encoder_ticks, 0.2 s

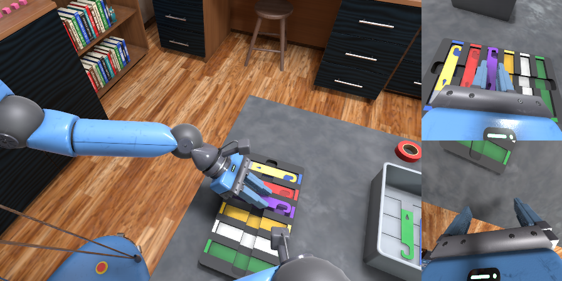R joints 14 10 106 0 -115 92, 468 -315 124, 0 0 -100, 96 -28 0, 94. L joints -24 15 67 37 -34 134, 601 -100 45, 55 -61 -57, -75 -66 0, 23. Torso joints 732. Camera 381 -310 616, 26 57 -78, 89 -45 -3
2213,2157,3252,2050,737,3096,94,1773,2217,2807,2465,1656,3574,23,732

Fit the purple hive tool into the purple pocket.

2213,2158,3251,2049,737,3096,94,1774,2218,2802,2468,1659,3570,14,733
